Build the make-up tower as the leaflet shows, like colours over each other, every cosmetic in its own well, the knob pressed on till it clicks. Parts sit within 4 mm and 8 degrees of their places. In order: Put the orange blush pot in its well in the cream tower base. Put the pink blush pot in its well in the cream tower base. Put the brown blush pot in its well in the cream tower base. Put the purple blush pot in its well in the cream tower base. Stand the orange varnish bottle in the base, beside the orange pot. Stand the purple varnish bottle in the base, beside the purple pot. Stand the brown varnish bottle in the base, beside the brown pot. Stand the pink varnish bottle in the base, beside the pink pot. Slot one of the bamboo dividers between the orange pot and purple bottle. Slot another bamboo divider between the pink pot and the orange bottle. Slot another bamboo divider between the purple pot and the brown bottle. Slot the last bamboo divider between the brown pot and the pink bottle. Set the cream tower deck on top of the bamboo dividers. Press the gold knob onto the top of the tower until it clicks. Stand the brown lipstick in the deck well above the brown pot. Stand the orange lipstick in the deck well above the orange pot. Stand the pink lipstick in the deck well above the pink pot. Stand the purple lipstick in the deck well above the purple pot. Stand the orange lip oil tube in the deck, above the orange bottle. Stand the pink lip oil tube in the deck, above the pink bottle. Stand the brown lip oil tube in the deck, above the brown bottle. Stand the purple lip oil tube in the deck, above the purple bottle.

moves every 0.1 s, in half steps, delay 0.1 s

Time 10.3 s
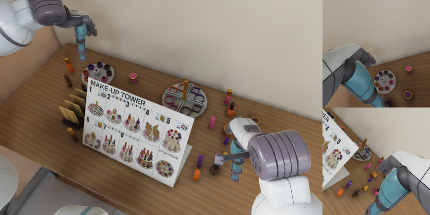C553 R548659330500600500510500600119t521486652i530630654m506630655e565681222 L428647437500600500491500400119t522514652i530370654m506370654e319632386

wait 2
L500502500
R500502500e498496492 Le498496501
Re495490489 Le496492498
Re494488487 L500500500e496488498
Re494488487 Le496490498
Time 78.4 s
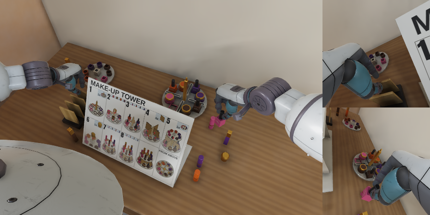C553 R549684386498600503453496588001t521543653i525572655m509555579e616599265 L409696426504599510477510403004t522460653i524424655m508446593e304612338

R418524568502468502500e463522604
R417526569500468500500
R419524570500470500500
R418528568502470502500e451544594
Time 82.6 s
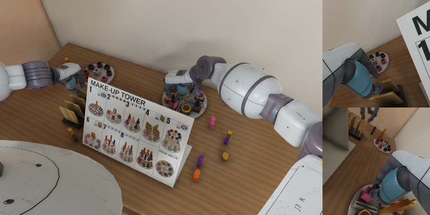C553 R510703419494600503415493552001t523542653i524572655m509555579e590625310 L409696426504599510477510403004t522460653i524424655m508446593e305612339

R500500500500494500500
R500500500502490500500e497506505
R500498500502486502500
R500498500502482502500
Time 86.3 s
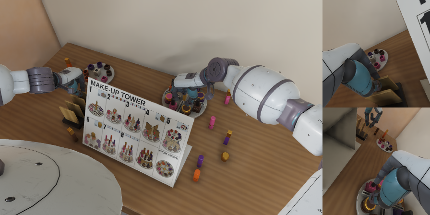C553 R522698405496600502418495557014t522533653i523582655m509553589e603616294 L409701427504599511478511403000t521454652i525433655m508446587e305613340

R577480418496538499500m500500503e556446400 L524460517498510500500m500500496
R577484420498538498500m500501503e550452397 L551466536498522502500
R579482420498538498500e543456395 L577470553498530502500m500500496
R579484420496538499500e538464392 L593476562498536502500
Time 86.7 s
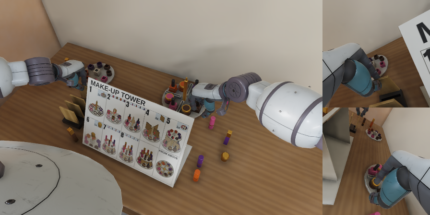C553 R540693387497600502439497579014t522534653i523582655m509554593e614606273 L418693433505599509465510407000t521454652i525433655m509446582e311609347

R579484420496538499500e532472393 L596480565498538502500
R579486418497538497500e528484390 L593482564500538500500m500499498
R577482418497538497500e523494387 L593480562500538500500
R574480423497538497500e517500390 L596476557500538500500
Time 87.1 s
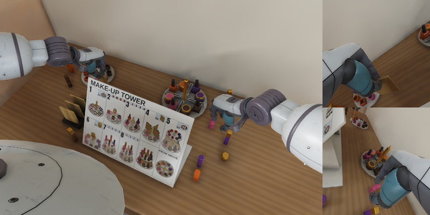C553 R556690370499600501462498593014t522534653i523582655m509554593e620602250 L437689446506600507442509419000t521454652i525433655m509445579e326602363

R569486428498534498500e511506399 L599480553500538500500
R556490445498526498500 L602482546500538498500
R537492463498518498500 L602480540500540498500
R517496482 L604482529500540498500
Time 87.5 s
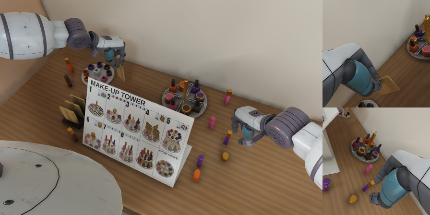C553 R567688359499600501480499598014t522534653i523582655m509554593e621604232 L456685455507600504424508435000t521454652i525433655m509445579e344598376

L605482523500540498500
L605482512500540498500e585524543
L607480504500540498500
L611478491502540498500
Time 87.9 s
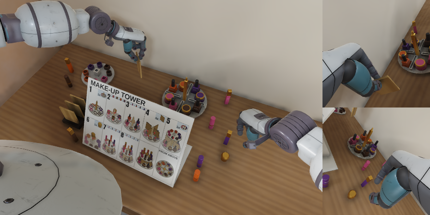C553 R568688358500600500482500598014t522534653i523582655m509554593e621604231 L480681458508600501408508463000t521454652i525433655m509445579e362603385

L611480483502538498500e586528531
L609482475502538498500e590522528
L608482471500538498500e593520523
L609490466500538498500e598522520
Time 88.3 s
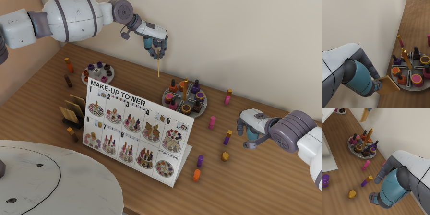C553 R568687357500600500482500598014t522534653i523582655m509554593e621604232 L499678454509600499401509486000t521454652i525433655m509445579e380608391

L609496466500538498500e606526516
L605518465502536498500e607536514
L598536469501534496500e602544507
L575564476500526498500e586552500
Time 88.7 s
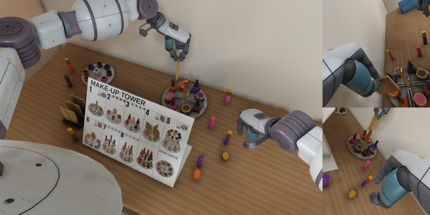C553 R568688357500600500482500598014t522534653i523582655m509554593e621604232 L521679448510599497401510512000t521454652i525433655m509445579e402615393

L550578485500516498500e565552496
R500500500 L525572493500508498500
L507552496
L498526500502500500500
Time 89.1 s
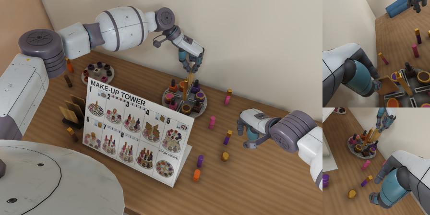C553 R569688358500600500482500598014t522534653i523582655m509554593e621604231 L531694445511599495403512523000t521454652i525433655m509445579e411624393

hold
hold
hold
L498502500500500502500
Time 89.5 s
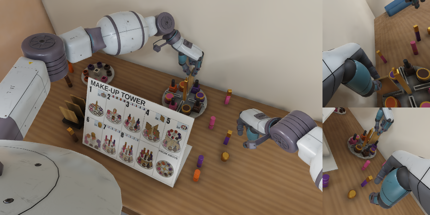C553 R569688357500600500482500598014t522534653i523582655m509554593e621604231 L530695445511599496403512523000t521454652i525433655m509445579e411625393

L496504499501500504500
L498508498501500504500
L500510498
L500510500
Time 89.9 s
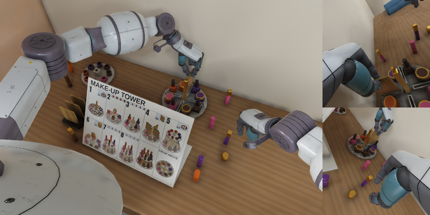C553 R569688357500600500482500598014t522534653i523582655m509554593e621604231 L530696444509600496403510523000t521454652i525433655m509445579e411625393

L500508502
L500508502
L500510500
L500512498
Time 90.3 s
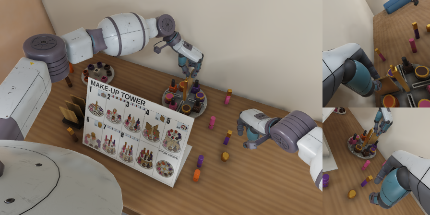C553 R569688358500600500482500598014t522534653i523582655m509554593e621604231 L530698445509600496403510523000t521454652i525433655m509445579e412626392

L500516498
L500518500
L500516500
hold
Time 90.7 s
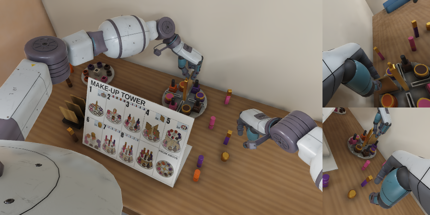C553 R569688357500600500482500598014t522534653i523582655m509554593e621604231 L530702444509600496403510523000t521454652i525433655m509445579e412628392

L500502500
hold
hold
L500500500t502490497i502510496
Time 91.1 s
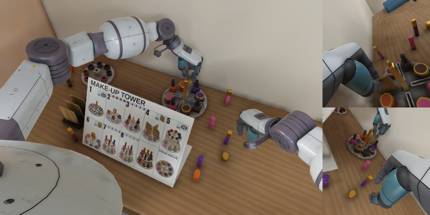C553 R569688358500600500482500598014t522534653i523582655m509554593e621604231 L530702444509600496403510523000t522454652i525432655m509445579e412628392

L500498500t501497499i501503499
Lt500501500i500499500
hold
Lt500501500
Lt500501500i500499500
Lt500503500i499497500
Lt500507500i499491499m500500502
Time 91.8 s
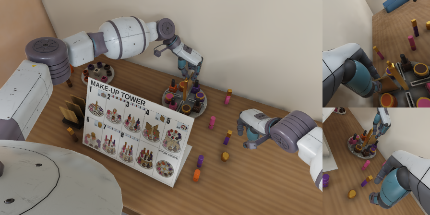C553 R569688357500600500482500598014t522534653i523582655m509554593e621604231 L530702444509600496403510523000t521458653i524430655m509445579e412628392

Lm500504505
L500496500t500504500i499494500m500501509
L496480501500498500500t500500501m500500505e493480504
L486464501500494500500t500498501m500498509
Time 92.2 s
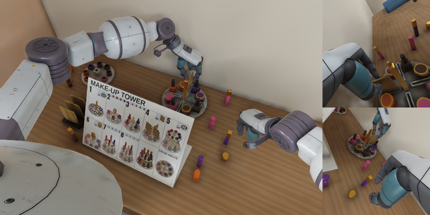C553 R569688358500600500482500598014t522534653i523582655m509554593e621604231 L530700444509600496403510523008t521463653i523422655m509446587e412627392

L451464500500484502500t500499500
L412478500500472502500t501494499i501505499m500500504
L388488501498462502500t500499500i500501500m500500501e368456495
L382492501498460500500t500498500i500501500e368450487
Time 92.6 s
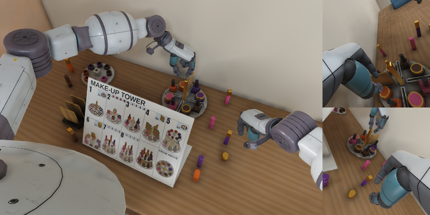C553 R569688357500600500482500598014t522534653i523582655m509554593e621604231 L515695445508600498400508505003t522458653i524425654m509446592e392619392

L383496498500460500500t500494499i500505499m500500498e377448481
L385500496500460500500t500501500i500500501m500500501e382452474
L386498494500460502500e393450470
L386498494500462502500i500497501e400446464
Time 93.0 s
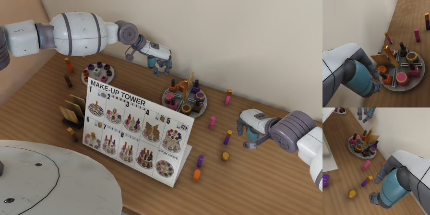C553 R569688357500600500482500598014t522534653i523582655m509554593e621604231 L491694444508600501403508477002t521458653i524425655m509446593e368608387

L386496492500462500500i500499500
L385498488498460500500
L388498483498460500500e404486451
L390496483500460502500e398506444
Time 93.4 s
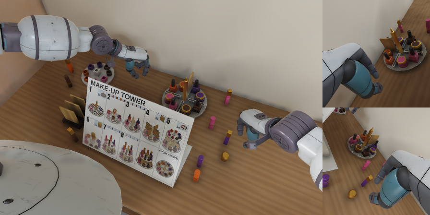C553 R569688358500600500482500598014t522534653i523582655m509554593e621604231 L468694442508600503413508451004t521460653i524424655m509446593e348600378

L389498479500460502500e401514439
L391496476502460500500e402514433
Re499494504 L391494470502460500500e407518428
L392502462500460500500e410526425
